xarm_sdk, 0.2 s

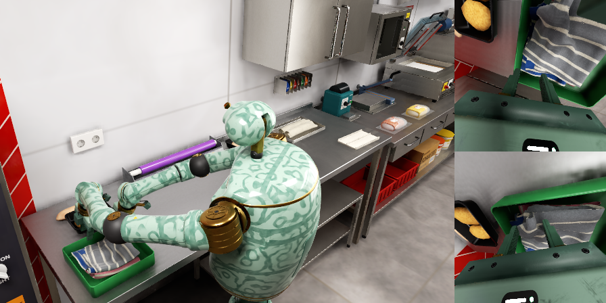R 562 20 79, 30 5 -95, -88 40 -25, 50. L 630 128 133, 26 -3 -97, -88 40 -25, 40. Base. Camera -271 948 1105, 33 -81 -48, -92 -39 3
right.set_servo_cartesian([561.9, 19.7, 79.0, -165.2, 9.5, -111.9])
right.set_gripper_position(383)
left.set_servo_cartesian([630.1, 127.9, 132.9, -165.7, 4.6, -113.1])
left.set_gripper_position(313)
base.move(0.0, 0.0, 0.0)

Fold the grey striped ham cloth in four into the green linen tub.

right.set_servo_cartesian([565.3, 15.6, 85.5, -165.1, 9.5, -112.1])
right.set_gripper_position(422)
left.set_servo_cartesian([630.1, 128.8, 133.3, -165.7, 4.6, -113.6])
left.set_gripper_position(351)
base.move(-0.1, 0.0, 0.0)
